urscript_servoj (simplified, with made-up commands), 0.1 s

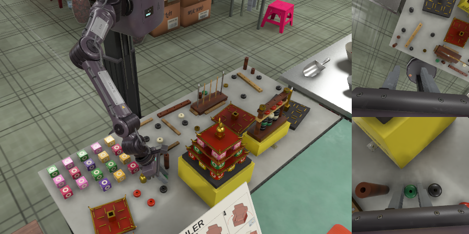R joints 79 69 -124 60 -18 30 -109, 532 -549 838, 43 25 -87, 50 -87 0, 27. L joints 149 22 -147 87 -68 54 -43, 531 237 1229, 0 0 -100, 0 -100 0, 45. Torso joints 793. Base. Camera 933 -1152 1812, -37 64 -67, 86 50 0
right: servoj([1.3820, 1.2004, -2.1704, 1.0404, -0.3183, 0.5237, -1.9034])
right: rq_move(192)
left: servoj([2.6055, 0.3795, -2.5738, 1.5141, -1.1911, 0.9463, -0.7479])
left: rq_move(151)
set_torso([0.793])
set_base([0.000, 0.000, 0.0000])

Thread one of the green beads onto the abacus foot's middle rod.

right: servoj([1.3804, 1.2015, -2.1702, 1.0419, -0.3167, 0.5229, -1.9035])
right: rq_move(255)
